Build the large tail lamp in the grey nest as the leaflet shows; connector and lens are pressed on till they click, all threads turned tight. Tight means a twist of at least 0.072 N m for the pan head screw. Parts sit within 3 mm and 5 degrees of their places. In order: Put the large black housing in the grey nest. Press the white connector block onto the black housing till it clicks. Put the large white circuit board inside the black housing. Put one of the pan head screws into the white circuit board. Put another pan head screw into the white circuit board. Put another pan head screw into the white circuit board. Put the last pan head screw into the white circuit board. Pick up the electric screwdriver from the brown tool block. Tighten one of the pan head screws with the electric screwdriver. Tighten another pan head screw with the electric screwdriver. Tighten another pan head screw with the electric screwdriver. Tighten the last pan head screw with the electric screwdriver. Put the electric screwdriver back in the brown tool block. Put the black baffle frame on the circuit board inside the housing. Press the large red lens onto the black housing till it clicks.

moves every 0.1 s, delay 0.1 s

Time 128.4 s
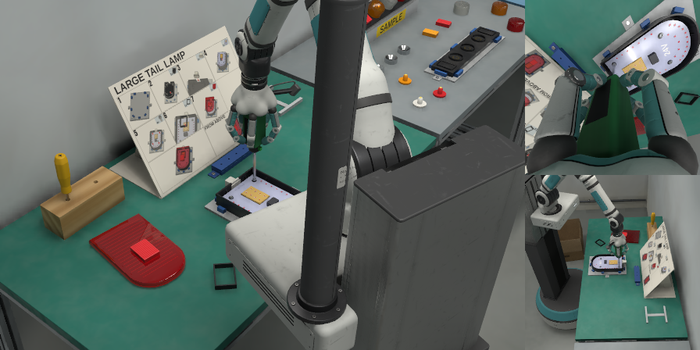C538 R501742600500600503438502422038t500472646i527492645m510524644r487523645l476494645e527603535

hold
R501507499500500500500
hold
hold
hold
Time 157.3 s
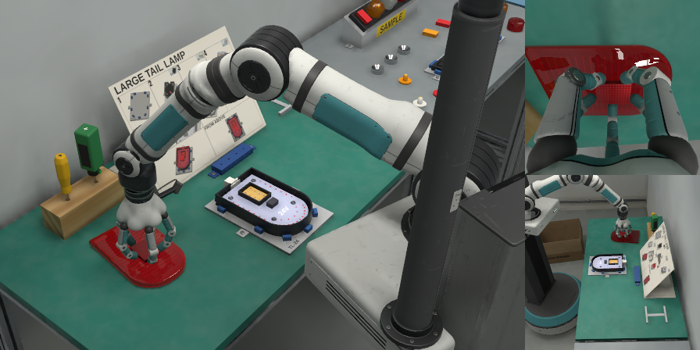C538 R442774539500600500482500402051t500470647i530490647m523531647r482525648l465489647e508640507

Rt500507497i494502497m496494498r506492496l508502497
Rt500517493i481507491m487482492r514480489l522507491
Rt500525487i470510481m480472483r522471479l533511482
R501499500t500526485i468511479m478471481r523469476l534512480
Rt500525486i470512480
Rr522468476
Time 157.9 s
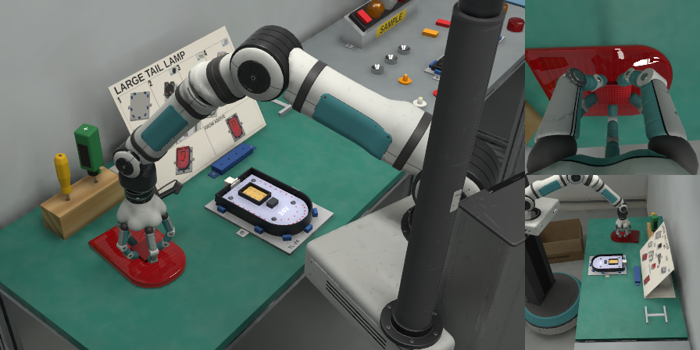C538 R442774539500600500482500402045t500473646i525490645m522528646r483524646l469490646e508640507

Ri472513481m477473481r521469477
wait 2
R501489500
R503479501
R512471506500499500500
R524469512t500523487i473514481m476473481r521468477
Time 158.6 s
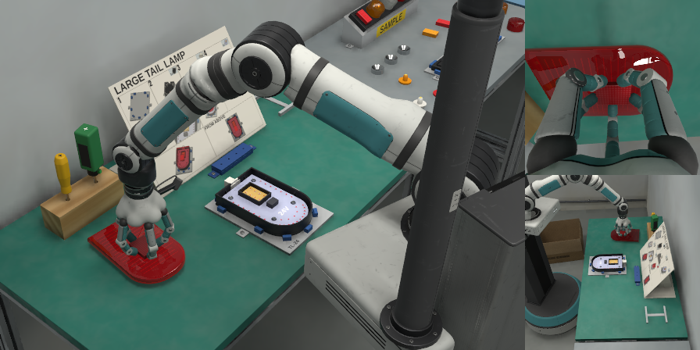C538 R442770539500600500482500402045t500474645i525490645m521529646r483524646l468490646e509637507

R535465518500499500500
R543464523500498500500
R550471526500498500500
R554480528500498500500
R555489530499497500500
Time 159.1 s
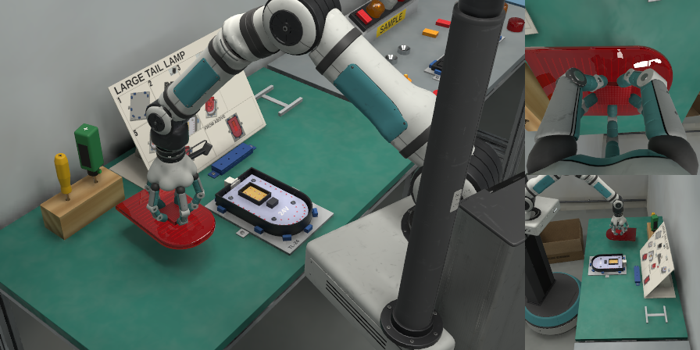C538 R462753549499600500484500401045t500474645i525491645m521529646r482524647l468490646e523618510

R556496531499497500500
R557501530500498500500i474514483l533512480
R556502530500498500500
R555507529500497499500
R553512529
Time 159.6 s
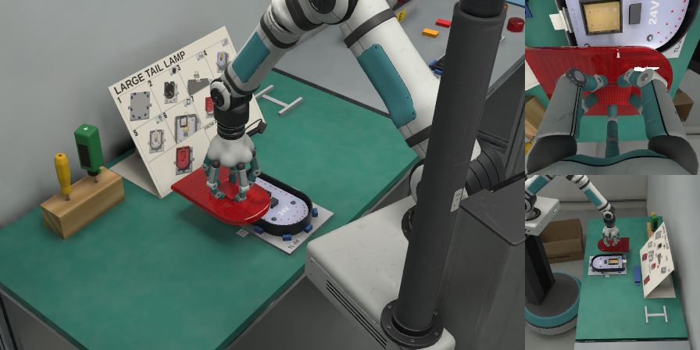C538 R492752566498600498489498401045t500474645i525491645m520529646r482524647l468490646e538611519

R546515524500498500500
R535514519
R522512510t500522488i474514483m476472480r522468476l533513480
R510510504
R503505500
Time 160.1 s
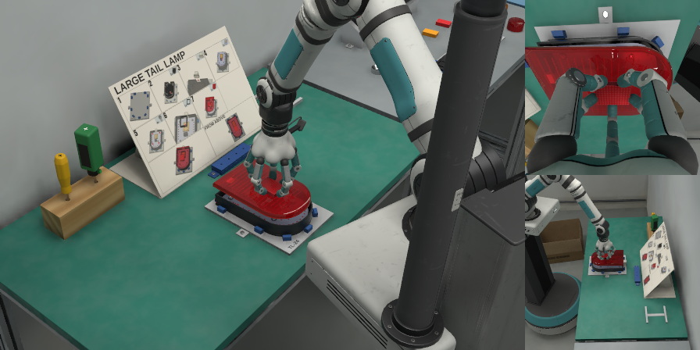C538 R513760578498600498492498400045t500474645i525491645m520529646r482524647l468490646e546614529

R502501500
hold
hold
R501503500500498501500t499521489i475515484
R501507500500496501500
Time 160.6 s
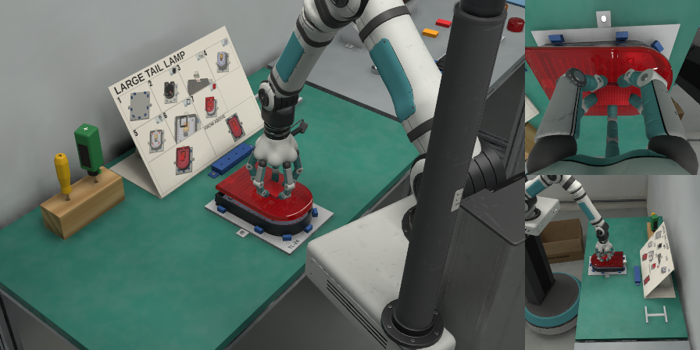C538 R514761578499600498493498400045t500474645i525491645m520529646r482524647l468490646e546615529

R502508500
R501507500
hold
Rt499521489m476472479l533514479
R501501499
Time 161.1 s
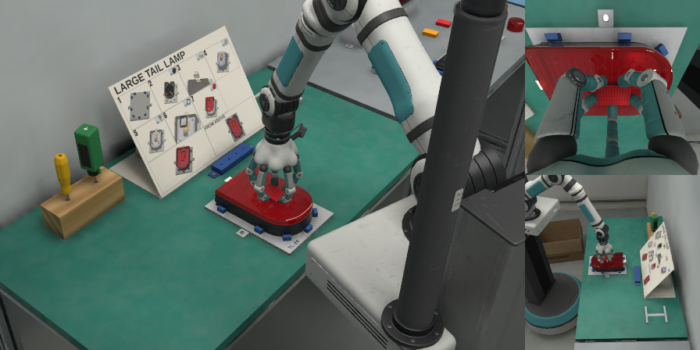C538 R514764578498600498496498400045t500474645i525492645m520529646r482524647l468490646e545617531

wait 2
R501504499
R501507499
R501510499
R501513499t500523486i470510480m480471481r523469476l533511480
R501516499
R501518499
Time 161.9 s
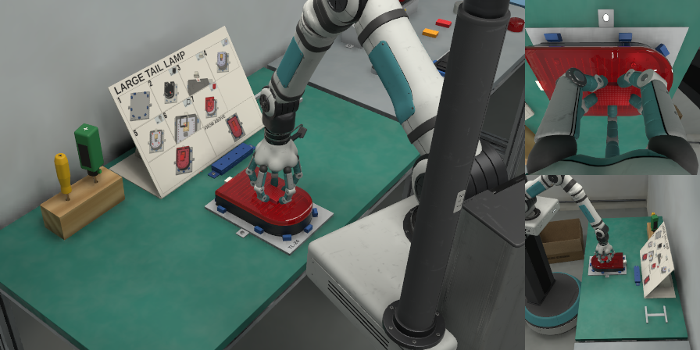C538 R514765578498600498496498400046t500474645i524492645m520530645r482525646l469490646e545618532

hold
hold
R501514499
R501510498
R501505498
R501500499
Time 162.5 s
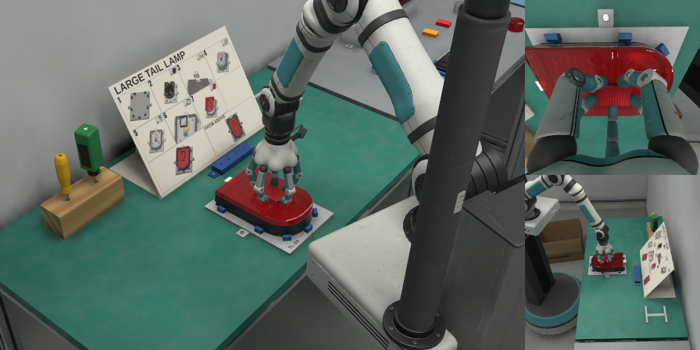C538 R514765578498600498495498400045t500474644i524491644m521529645r482525646l469490645e545618532

R501496499
R501493499
R501493499
hold
R501497499
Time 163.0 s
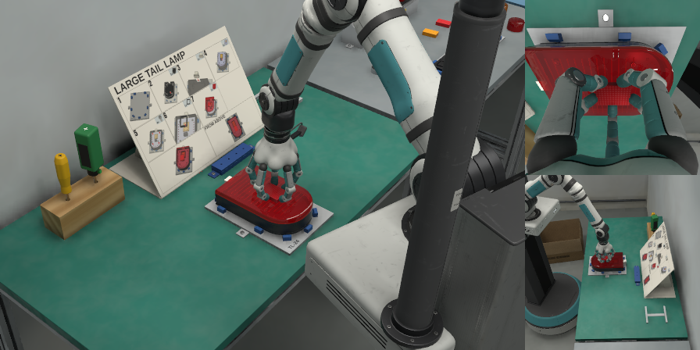C538 R514764578498600498495498400045t500474644i524491644m521529645r482524646l469490645e546616531

hold
hold
R501500499
R501501500
R501502500
R501502499t500518491i478509487m484478488r518475484l526508487
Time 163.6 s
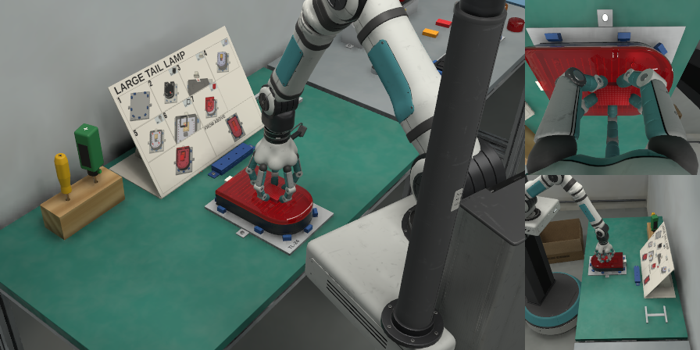C538 R514764578498600498495498400045t500474644i524491644m521529645r482524646l469490645e546617531

Rt500506498i492503497m494492497r506491496l510503497
Rt500499500i500500501m500500501r500500501l500500501
Ri501500500m500501500r500501500l499500500
R501500500t500500499m500500499
Rt500500499i500500499m500500499r500501499l500500499
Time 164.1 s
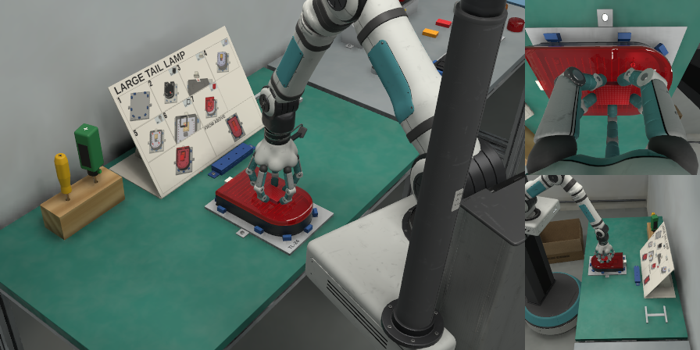C538 R514764578498600498496498400050t500471645i526490646m522531646r481526647l466489647e545617531

Rt500498499i502500499m501502499r499502499l498500499
Rt500491500i509498500m504506500r495507500l494498500
Rt500486501i514496501m507509501r493509500l490497500
Rt500489501i512497501m505506501r495506500l492498500
Rt500491502i510498502m502502501l496499501
Ri508499501l500500501
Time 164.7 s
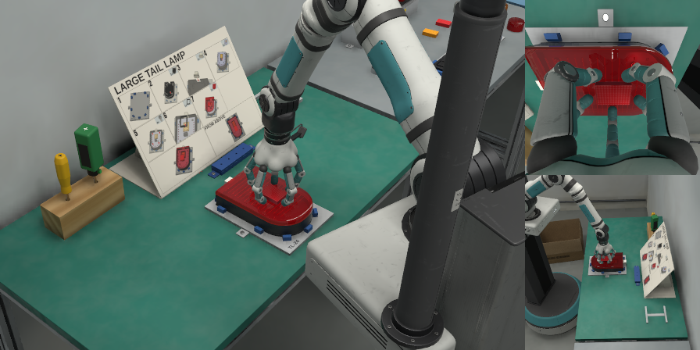C538 R514765578498600498496498400070t500460645i536488645m527538646r475534646l459487646e545617531

Rt500498501i504499501m499498500l502500500
Rt500500501i502500501m497496500l503501500
Rt500502500i497501500r502497500l504501499
Rt500510498i487504497m492489497r509489497l514504497
R501499499t500517494i478507492m487482493r514481492l522507492
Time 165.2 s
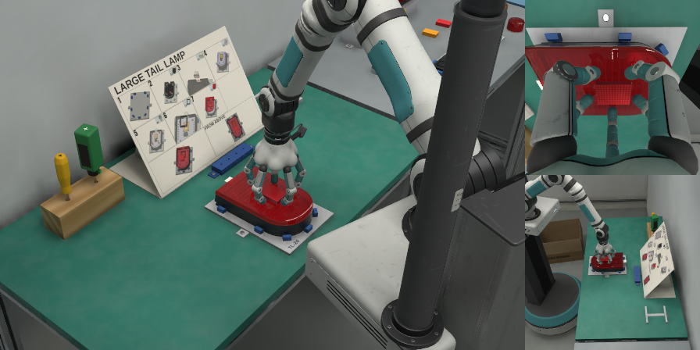C538 R514764578498600499496499400068t500458646i539488646m525535646r476533646l461487646e545617531

R501491499t500512496i484505495m490487495r510487495l516505495
R501480500t500492502i510497503m503505502r493509503l492498502
R502472500500500501500t500486504i515496505m504508503r491513504l489499503
R502468499502500502500i516496504m504509502r491514503l489499502
R502467499507500504500t500495501i507498501m502504501r497505501l495499501
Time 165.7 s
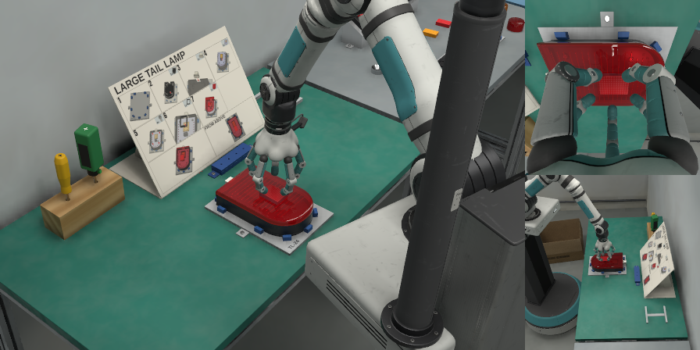C538 R514756578497600499496499400065t500459646i538488646m524533647r476532647l462488647e548612528

R501465499512500507500t500500501i501500500m500500499
R502465498515500509500t500501500i498500500m499498500r501498500l502500500
R502465497517500510500
R502466498518501511500i499500500
R502468498518501510500
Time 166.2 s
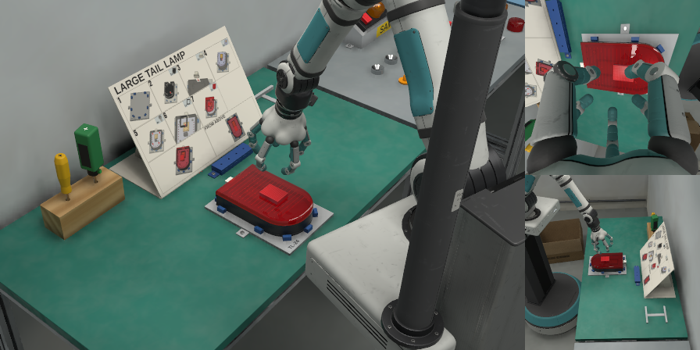C538 R514735578481594528493527404069t500458647i540487647m524534647r475534647l460487647e559594509

R502475499514500508500
R501483499509500506500
R501491500505500503500
hold
hold
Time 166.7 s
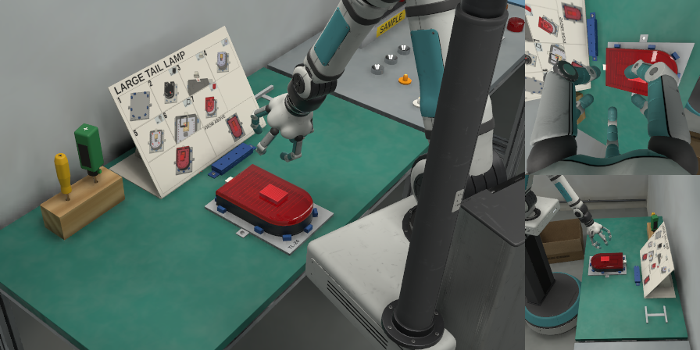C538 R514727578473586542490541409069t500458647i540487647m524534647r475534647l460487647e563590502

hold
hold
hold
hold
hold
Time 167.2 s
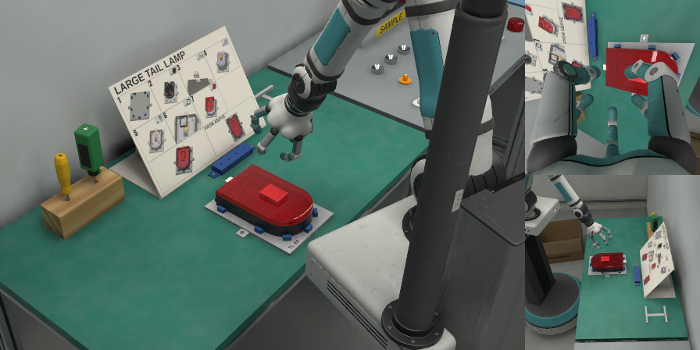C538 R514727578473586542490541409069t500458647i540487647m524534647r475534647l460487647e563590502

hold
hold
hold
hold
hold
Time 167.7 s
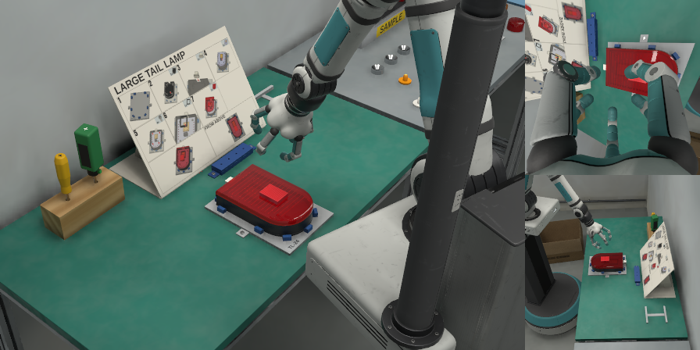C538 R514727578473586542490541409069t500458647i540487647m524534647r475534647l460487647e563590502

done
